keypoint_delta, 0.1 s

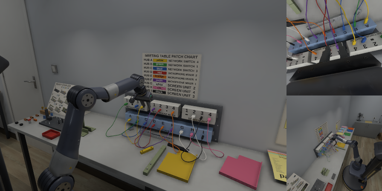R 20 389 1030, 25 85 46, -88 1 47, 28. Base. Camera 640, 0 29 96, 100 1 0

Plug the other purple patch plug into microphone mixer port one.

R479486459499501499499501499 B500500500
